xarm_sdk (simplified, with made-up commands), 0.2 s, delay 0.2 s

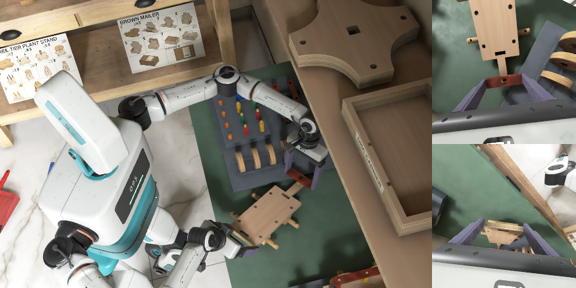R 425 31 85, 22 47 -86, -91 42 0, 110. L 555 310 55, -8 -19 -98, -90 43 -1, 99. Base. Camera 735 -601 1587, -27 52 -81, 95 30 -12
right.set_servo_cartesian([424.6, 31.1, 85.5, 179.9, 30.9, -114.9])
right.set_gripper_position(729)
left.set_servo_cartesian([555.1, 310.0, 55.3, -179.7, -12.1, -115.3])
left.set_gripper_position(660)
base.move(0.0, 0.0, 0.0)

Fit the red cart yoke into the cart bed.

right.set_servo_cartesian([424.6, 31.0, 86.2, 180.0, 31.1, -114.9])
right.set_gripper_position(662)
left.set_servo_cartesian([553.2, 308.2, 46.0, -179.7, -12.1, -115.3])
left.set_gripper_position(584)
base.move(-0.1, 0.1, 0.0)
